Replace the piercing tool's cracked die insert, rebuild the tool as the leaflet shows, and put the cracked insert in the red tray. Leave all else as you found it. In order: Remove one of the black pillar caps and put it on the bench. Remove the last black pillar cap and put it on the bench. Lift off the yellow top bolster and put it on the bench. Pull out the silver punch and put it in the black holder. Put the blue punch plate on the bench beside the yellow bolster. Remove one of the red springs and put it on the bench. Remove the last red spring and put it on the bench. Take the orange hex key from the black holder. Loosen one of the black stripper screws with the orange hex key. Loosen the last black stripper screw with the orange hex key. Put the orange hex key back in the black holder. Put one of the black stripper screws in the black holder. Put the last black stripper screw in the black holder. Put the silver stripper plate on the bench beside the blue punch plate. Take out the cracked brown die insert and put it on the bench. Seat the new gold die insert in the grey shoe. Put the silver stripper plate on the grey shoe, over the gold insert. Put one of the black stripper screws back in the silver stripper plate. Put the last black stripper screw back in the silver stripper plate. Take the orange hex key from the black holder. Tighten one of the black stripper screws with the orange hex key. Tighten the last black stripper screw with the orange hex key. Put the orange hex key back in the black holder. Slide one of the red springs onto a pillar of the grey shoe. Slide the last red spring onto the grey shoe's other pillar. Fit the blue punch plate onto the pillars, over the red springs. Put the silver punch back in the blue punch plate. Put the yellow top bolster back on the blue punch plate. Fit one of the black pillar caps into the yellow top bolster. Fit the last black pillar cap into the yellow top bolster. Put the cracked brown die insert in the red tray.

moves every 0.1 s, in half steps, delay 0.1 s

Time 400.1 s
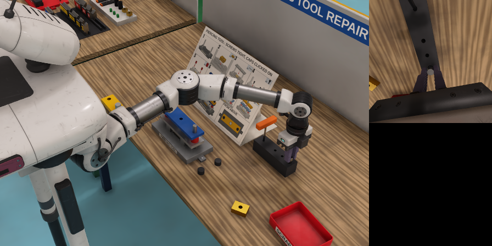C541 R589774509500600499582501557017e501708526

hold
R500504500
hold
hold
hold
R500500500
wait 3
R500500500500500500540
R500500500500500500540
R500500500500500500540
R500500500500500500540
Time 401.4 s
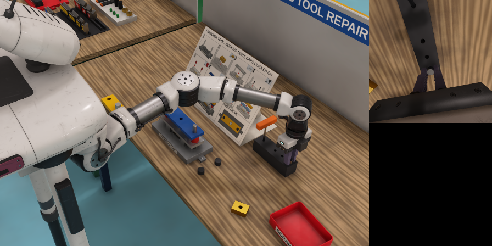C541 R589775509500600499582501557021e501709526

R500500500500500500540
R500500500500500500540
R500500500500500500529
hold
hold
